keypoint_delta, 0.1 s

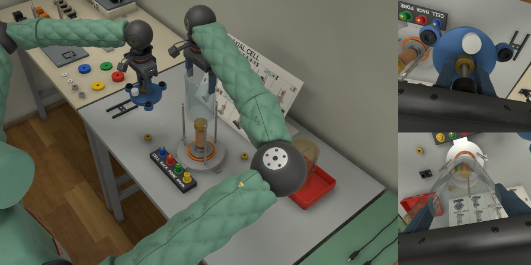R 1 806 1035, 0 100 0, -61 1 79, 100. L -189 898 1116, 0 100 -1, -61 0 79, 32. Base. Camera 1151, 0 71 71, 100 1 0

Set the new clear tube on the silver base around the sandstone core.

R501537500493500508505500492 L500497500519500475481501524 B500500500
